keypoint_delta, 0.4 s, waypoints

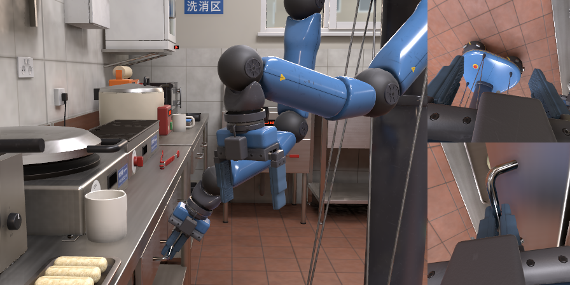R -113 452 1161, -55 84 2, -84 -55 2, 10. L 67 213 802, 10 99 6, -81 5 58, 94. Camera 493, 0 14 99, 100 0 0

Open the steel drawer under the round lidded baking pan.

R639493495524510498538526498 L500500500
